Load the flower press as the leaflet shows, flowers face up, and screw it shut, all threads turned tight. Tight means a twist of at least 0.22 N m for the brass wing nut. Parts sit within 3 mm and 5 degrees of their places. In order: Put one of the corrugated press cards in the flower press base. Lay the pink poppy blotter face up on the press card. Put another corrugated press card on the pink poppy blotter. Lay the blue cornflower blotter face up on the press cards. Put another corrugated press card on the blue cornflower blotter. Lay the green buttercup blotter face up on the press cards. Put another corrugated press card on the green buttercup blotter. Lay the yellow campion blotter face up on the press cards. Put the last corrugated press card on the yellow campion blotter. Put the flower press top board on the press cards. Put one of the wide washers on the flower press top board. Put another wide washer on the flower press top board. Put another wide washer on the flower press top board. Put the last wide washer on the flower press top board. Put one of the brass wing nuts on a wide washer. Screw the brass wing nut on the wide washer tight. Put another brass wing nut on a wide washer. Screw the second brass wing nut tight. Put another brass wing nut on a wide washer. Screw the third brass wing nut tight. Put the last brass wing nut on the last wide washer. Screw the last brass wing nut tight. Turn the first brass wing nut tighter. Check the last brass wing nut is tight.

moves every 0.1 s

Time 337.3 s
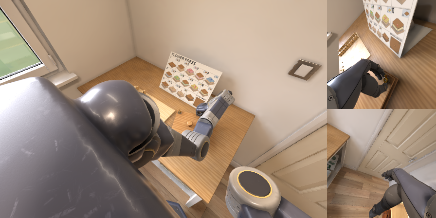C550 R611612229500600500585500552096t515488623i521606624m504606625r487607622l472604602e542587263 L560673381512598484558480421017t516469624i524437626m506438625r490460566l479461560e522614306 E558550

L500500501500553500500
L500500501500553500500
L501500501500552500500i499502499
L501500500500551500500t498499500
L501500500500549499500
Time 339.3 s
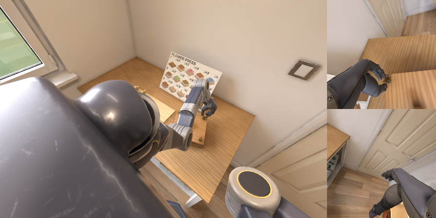C550 R611612229500600500585500552096t515488623i521606624m504606625r487607622l472604602e542587263 L561668383481598495404481478015t515468624i524439625m506438625r490460566l479461560e510618316 E558550

L498498500500448500500
L498499500500449500500i500499500
L497499499500450501500
L497499498500450501500
L498499498501450500500
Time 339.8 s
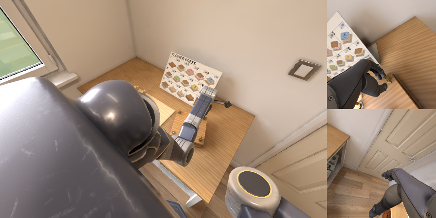C550 R611612229500600500585500552096t515488623i521606624m504606625r487607622l472604602e542587263 L560668382493598481464480409016t515468624i524438625m506438625r490460566l479461560e510623304 E558550

L498499498501450500500
L498499497500449500500
L499499497500448500500
L499499497500447500500
L499499496500447500500
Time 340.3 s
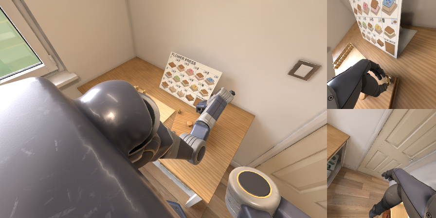C550 R611612229500600500585500552096t515488623i521606624m504606625r487607622l472604602e542587263 L560668381512598484557480420016t515468624i524438625m506438625r490460566l479461560e519617304 E558550

L499500496500447500500
L499501497500447500500
L500504498500461501500
L500510498500483500500
L498512499500510500500
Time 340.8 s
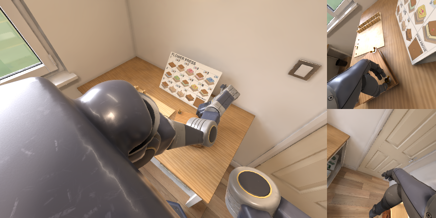C550 R611612229500600500585500552096t515488623i521606624m504606625r487607622l472604602e542587263 L560671381518598493593480469016t515468624i524438625m506438625r490460566l479461560e528604314 E558550

L498508500500536500500
L499503501500550499500e483530474
L499500501500553499500
L500499501500553500500t499500500
L501500501501554500500t498499500
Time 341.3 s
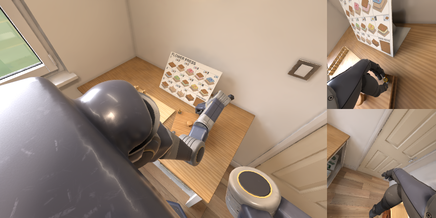C550 R611612229500600500585500552096t515488623i521606624m504606625r487607622l472604602e542587263 L560673382506598481530480407017t517469625i524437625m506438625r490460566l479461560e518618304 E558550

L501500501500553500500t497499500
L501499500500551500500i500502500
L501499500500549500500
L501500500500548500500t498499499
L502500499500549499500
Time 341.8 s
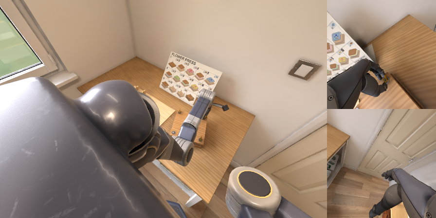C550 R611612229500600500585500552096t515488623i521606624m504606625r487607622l472604602e542587263 L560673383488598484441480422017t515469624i524437626m506438625r490460566l479461560e510623305 E558550

L502499498500550499500
L502499498500551500500
L502499498500553500500t500499500i500502499
L501499497500554500500
L501499496500554499500
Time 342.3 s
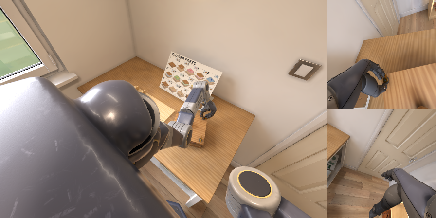C550 R611612229500600500585500552096t515488623i521606624m504606625r487607622l472604602e542587263 L561673383480598499402480497016t514469624i524438625m506438625r490460566l479461560e510617318 E558550

L501499496500553499500
L500499496500552500500t501499500
L499498496500539500500
L498498497500518500500
L498499498500505500500
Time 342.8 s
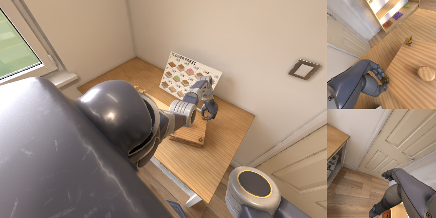C550 R611612229500600500585500552096t515488623i521606624m504606625r487607622l472604602e542587263 L562673382485598513427480566016t515469624i524438625m506438625r490460566l479461560e513602332 E558550

Li500502500
hold
hold
Lt500501500
L499497498500490500500
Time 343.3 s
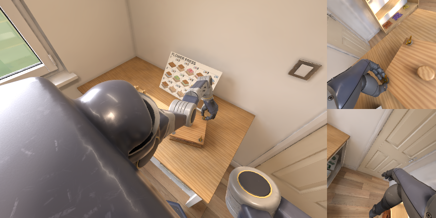C550 R611612229500600500585500552096t515488623i521606624m504606625r487607622l472604602e542587263 L562673382485598513426480565016t515469624i524438626m506438625r490460566l479461560e513602333 E558550

L499494499500472500500
L499491500501459500500e496529470
L499488500501452500500
L498488500500448500500i500499500
L498492500500447500500t500499500
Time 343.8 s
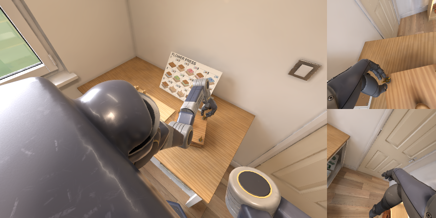C550 R611612229500600500585500552096t515488623i521606624m504606625r487607622l472604602e542587263 L561669383480598499402480497016t515469624i524439625m506438625r490460566l479461560e510616318 E558550

L498497500500447500500
L498499500500448500500i500499500
L497498499500449500500
L497498498500451500500
L498499498501451500500
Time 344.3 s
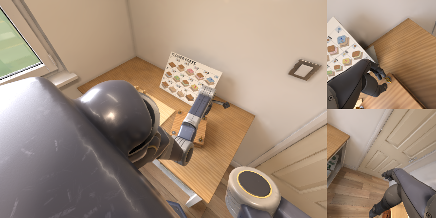C550 R611612229500600500585500552096t515488623i521606624m504606625r487607622l472604602e542587263 L560668382491598482455480413016t515468624i524438625m506438625r490460566l479461560e510623305 E558550

L498499498500450501500
L498499498500450500500
L498499497500449500500
L498499496500447500500
L499499497500446500500
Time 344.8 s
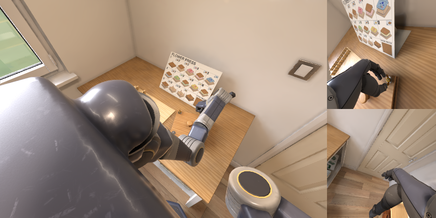C550 R611612229500600500585500552096t515488623i521606624m504606625r487607622l472604602e542587263 L560668381508598482539480410016t515468624i524438625m506438625r490460566l479461560e518618303 E558550

L500499497500447501500
L500500497500447501500
L500502497500452500500
L499508497501471500500
L498512498500496500500t500499500
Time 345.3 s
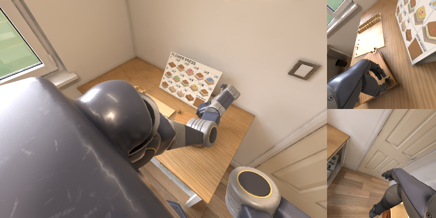C550 R611612229500600500585500552096t515488623i521606624m504606625r487607622l472604602e542587263 L560671380518598494594481470016t515468624i524438625m506438625r490460566l479461560e528605313 E558550

L498510500500524500500t500495499i500502500m500502500r500499499l500500499
L499506502500544499500t500499500i500499500m501500500r500499500l501500500e486526477
L500503501500553499500t500496499i500502499m500502499l500500499
L500501501500554500500t500493498i499504499m500503499r500500497l500500497
L500501501500553500500l501500497
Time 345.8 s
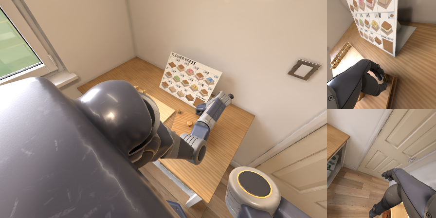C550 R611612229500600500585500552096t515488623i521606624m504606625r487607622l472604602e542587263 L560673382507598481539480410011t516465624i524438625m506440624r490460564l479461558e520617304 E558550

L500501501500553500500
L500500501501552500500m500501500r500500497l501499498
L501500500500550499500i500504499m500501500l500500498
L501500500500549499500r499500497l500500498
L501500500500548499500r499500497l500500498
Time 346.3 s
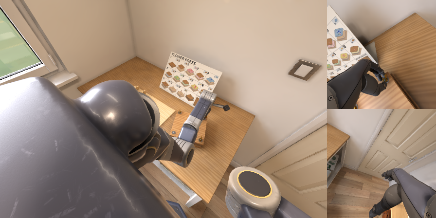C550 R611612229500600500585500552096t515488623i521606624m504606625r487607622l472604602e542587263 L560674382489598483448480417008t516464623i524439625m506442624r490460560l479460554e510623304 E558550

L502500499500549500500t499497499l500499498
L503500499500550500500i500503499m500499500r500499498
L503500498499552500500t498499500i500502500r500498500
L502500497500554500500l500500501
L502500496500554499500r500499502
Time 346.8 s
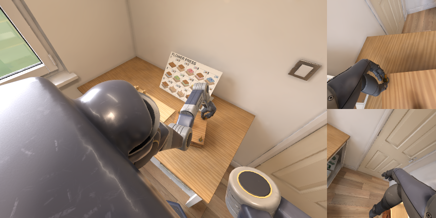C550 R611612229500600500585500552096t515488623i521606624m504606625r487607622l472604602e542587263 L561674383480598498403480487011t517466624i524439625m506441624r490458558l479459553e510618316 E558550

L501500496500553499500
L500500495500552500500i500501500l501500501
L499500495500548500500t496497499i501500500m500499501r500501501l501500502
L498500496499531500500t496497499m500498501r500501502l501501502
Lt496498499r500501502l500501502
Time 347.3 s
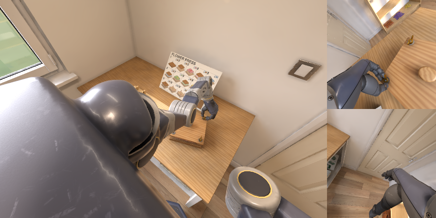C550 R611612229500600500585500552096t515488623i521606624m504606625r487607622l472604602e542587263 L562674382486598513427481565014t519468625i523438626m506440625r490459561l479460556e513602333 E558550

L498500497500502500500r500500502l500501502
Lt495497499r500500502
L498500497500499500500t496496499i500501499m500501499r500500501
L498500498500487501500t498499500i500501500m500501500r500500499l500500499
L498500499500473501500t500501500i500499500m500499500
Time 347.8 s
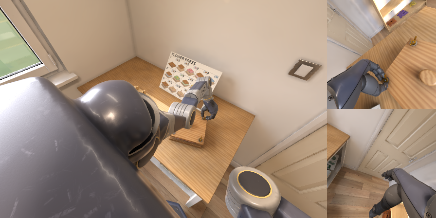C550 R611612229500600500585500552096t515488623i521606624m504606625r487607622l472604602e542587263 L562674382484598511419481555013t518467624i523439625m506440625r490459562l478461557e513604331 E558550

L499500499501466500500
L499499499501464500500m500498500e498523474
L498495500501458500500t500501500i500499500r500500501l500500501
L498491501500451500500t498500500r500500502l500500502
L497488501500449500500t497500500
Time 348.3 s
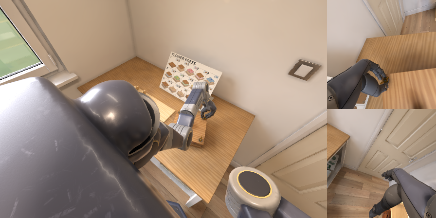C550 R611612229500600500585500552096t515488623i521606624m504606625r487607622l472604602e542587263 L561672383481598495404480480016t518469625i523437626m506438625r490459563l478461557e510618316 E558550

L497486500501448500500r500500502l501500502
L497489499500449500500t498500500i500501500r500500502
L497494499500450500500
L497498499500451500500l500500501
L498499498500452500500r500501501
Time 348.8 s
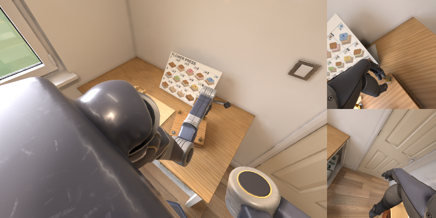C550 R611612229500600500585500552096t515488623i521606624m504606625r487607622l472604602e542587263 L560668382492598482461480410016t515469625i523438626m506438625r490459565l479461559e510623304 E558550

L498499497500451500500
L498499497500449500500
L498499497500448501500
L499499497500448501500
L500500497500448500500
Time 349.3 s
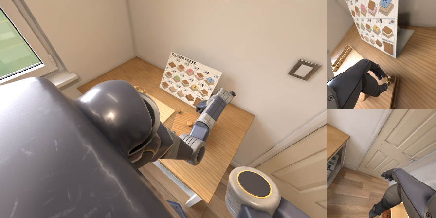C550 R611612229500600500585500552096t515488623i521606624m504606625r487607622l472604602e542587263 L560668381511598483553480417016t515469625i523438626m506438625r490460566l479461560e519618304 E558550

L500500496500447500500
L500501497500447500500
L500502497501450500500
L500508498501468500500
L499514498500488500500t500498500i501502500m500502500
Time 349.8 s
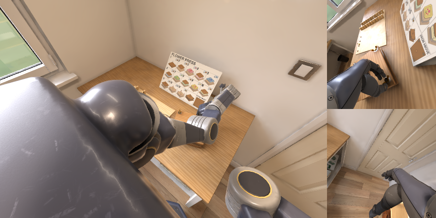C550 R611612229500600500585500552096t515488623i521606624m504606625r487607622l472604602e542587263 L561672381519598496596480479016t515469625i523438626m506438625r490460566l479461560e529603315 E558550

L498511498t500495499i500502500m500501500r500500499
L499503499500503500500t500498500i500501500m500501500r499500500
L499500500500523500500
L499501501500545500500
L499500500500555500500e482534468
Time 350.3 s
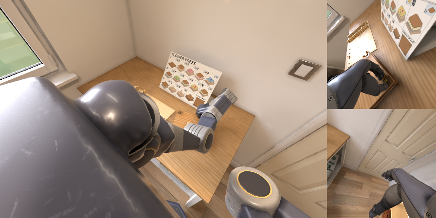C550 R611612229500600500585500552096t515488623i521606624m504606625r487607622l472604602e542587263 L560674381515598488578480440014t517468625i523438626m506439625r490460566l478461560e525609311 E558550

L500499501500556500500i500501499r501500500
L501499501500547499500t496498499i501503499
L501499501500533499500t494498499i501504499
L501499500501518500500t492497499i501505499
L501499499501507500500i501505499
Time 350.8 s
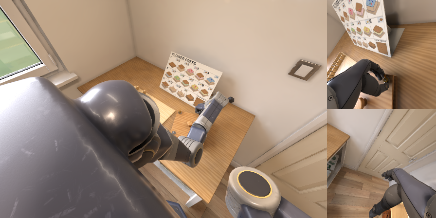C550 R611612229500600500585500552096t515488623i521606624m504606625r487607622l472604602e542587263 L560674382505598481527481406016t520469625i523438626m506439625r491460566l479461560e517619302 E558550

Lt494495498i500503499m500501500
Lt495490497i500505498m500503499r500499498l500500498
L501499498500502499500t496489497r500500497l501500497
L501499499500512500500m500503499
L501499500500523500500r500500497l501499497
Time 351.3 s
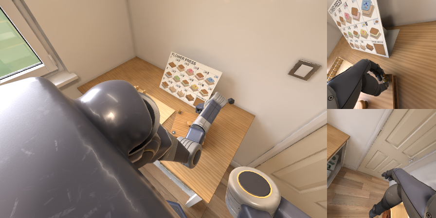C550 R611612229500600500585500552096t515488623i521606624m504606625r487607622l472604602e542587263 L560674382503598481520481404013t520467624i523437625m506442624r491460563l479461557e516620302 E558550

L500499500500518499500r500500497
L500499499500507499500
Lr499500497l500500498
hold
L500499499500502500500
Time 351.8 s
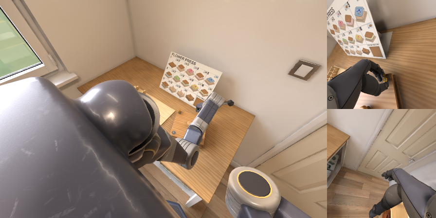C550 R611612229500600500585500552096t515488623i521606624m504606625r487607622l472604602e542587263 L560674382501598481504481402012t521467624i523436625m506443624r490460559l479460554e514622302 E558550

L501499499500510500500t495492498i500506499r500499498l500499498
L501499500499519500500
L501499499499515499500
L501499499500506499500r500499499
Lt493494498m500499500r500498500
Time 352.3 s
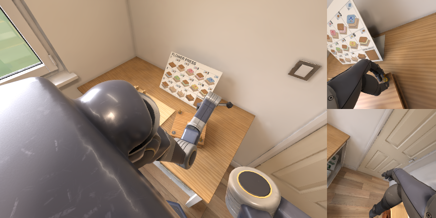C550 R611612229500600500585500552096t515488623i521606624m504606625r487607622l472604602e542587263 L560674382497598481485481403013t522467625i523437626m506443624r490458557l478459552e512622302 E558550

Lt494495499i501505499m500498501r500499501l500500501
L500499498500502500500t493497499i501504499r500500503l500501502
L501500498500514500500r500501503l500501503
L502500499499526500500r500501503l501501503
L501499498499520500500t493497499m500499500r500501503
L500499498500508500500t494496499l501500502
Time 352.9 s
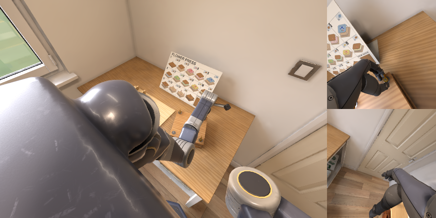C550 R611612229500600500585500552096t515488623i521606624m504606625r487607622l472604602e542587263 L560674383492598482462480410015t522469625i523436626m506441625r490459561l479460556e510623303 E558550

Lt493495499l500500501
Lt493493498i500505499m500501500r500500499
L501500497499502499500t493491498i500506499m500502500r500499498l500500498
L502500497499514499500t493492498
L502500498499526500500t493493498r500499498
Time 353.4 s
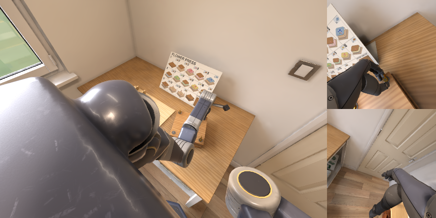C550 R611612229500600500585500552096t515488623i521606624m504606625r487607622l472604602e542587263 L560674383491598483454481414014t523468625i522436626m506442625r490459561l479460555e510623304 E558550

L501500498500521500500t492495499i501505499m500499500
Lt492496499r499500500
Lt491496499r500501501l500500501
L500500496499501500500t491496499m500499500r500501502
L501500496499503500500t491497499i501504499r500501502l500500502
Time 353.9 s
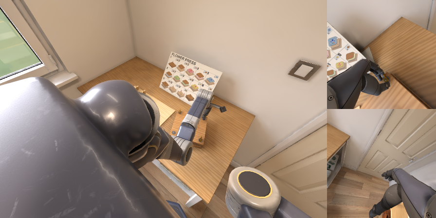C550 R611612229500600500585500552096t515488623i521606624m504606625r487607622l472604602e542587263 L560674383488598486439481423015t524469625i522436626m506441625r490459561l478460555e509623305 E558550

L502500497499514500500r500500502
L503500497499526500500r500500502l501500502
L502500497499521500500r500500502
Lt492495499
Lt491493498i502504499m500501500r500500499
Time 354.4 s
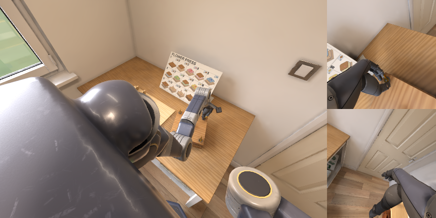C550 R611612229500600500585500552096t515488623i521606624m504606625r487607622l472604602e542587263 L561674383485598489421481441016t525470625i522437626m506441625r490460564l479460558e509622308 E558550

Ll500500499
L500500497499503500500r500499498l500500498
L501500497499515500500
L501499496499526500500t490492499i501505499r500500498
L500499497500520500500l500500499
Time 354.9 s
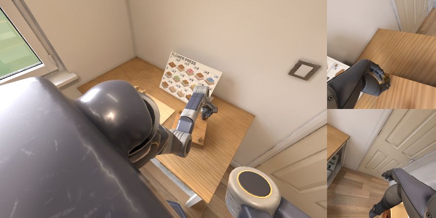C550 R611612229500600500585500552096t515488623i521606624m504606625r487607622l472604602e542587263 L561674383482598492410481461015t525469625i523437626m506442625r490459561l479460556e509621311 E558550

L499499498500509500500t491492498r500500498
Lt490494498i501504499
Lm500499500r499500500
L499500499t490496499r500500501l500500501
Li501504499r500500502
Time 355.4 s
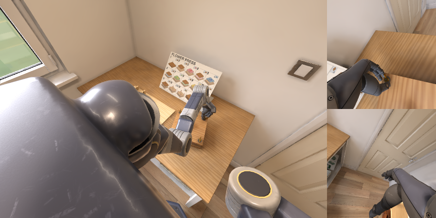C550 R611612229500600500585500552096t515488623i521606624m504606625r487607622l472604602e542587263 L561674383482598493409481464015t526469625i523437626m506441625r490459561l478460555e509620312 E558550

Lt490496499r500500502l501500502
L499499499500503501500r500500502
L499499498500510501500
L499500498499516500500
L499500499499512500500t490495499i500504499
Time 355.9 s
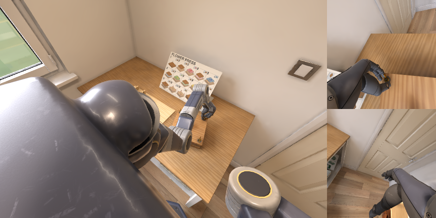C550 R611612229500600500585500552096t515488623i521606624m504606625r487607622l472604602e542587263 L561674383481598495405480477015t527469625i523437626m506441625r490459563l479460557e509619314 E558550

Lt489494499i500505499m500501500r500500499l500500499
hold
Lr500500498
Lt489495499l500500499
L499499499500503500500t489496499i501504499m500499500r499500500
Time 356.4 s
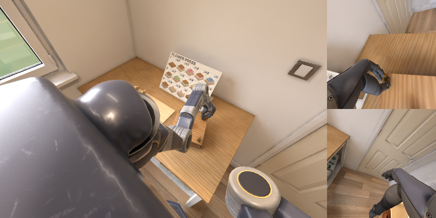C550 R611612229500600500585500552096t515488623i521606624m504606625r487607622l472604602e542587263 L561674383481598496404480479014t526469625i523437626m506442625r490459561l479460556e509619315 E558550

L500499498500510500500r500500501l500500501
L500500498500516500500r500500502
L499500499500512500500t489496499
Li501503499l501500501
Lt488497499r500500501
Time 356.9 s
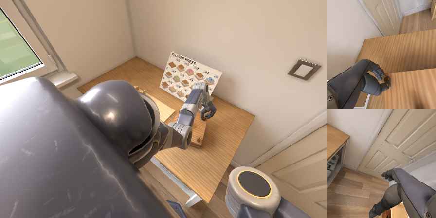C550 R611612229500600500585500552096t515488623i521606624m504606625r487607622l472604602e542587263 L561674383480598499402480494015t527469625i523437626m506441625r490459563l479460557e509617317 E558550

hold
Lt489495499i500504499
L499499499t489492498i500505498m500501499r500500499l500500499
L499499499500502500500t490489497i500507498m500503499r500500497l500500498
L500499499500510500500
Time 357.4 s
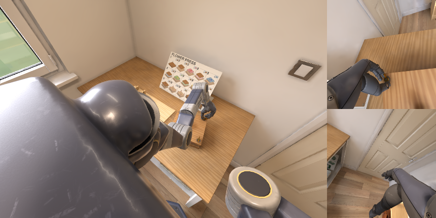C550 R611612229500600500585500552096t515488623i521606624m504606625r487607622l472604602e542587263 L561674383480598500402480496013t526468624i523437626m506442624r490459562l479460556e509617317 E558550

L500499498499516500500r500500497l500500498
L500499499499512500500r500500497l501499498
L500499499500505500500
Lr500499497l500499498
L499499499
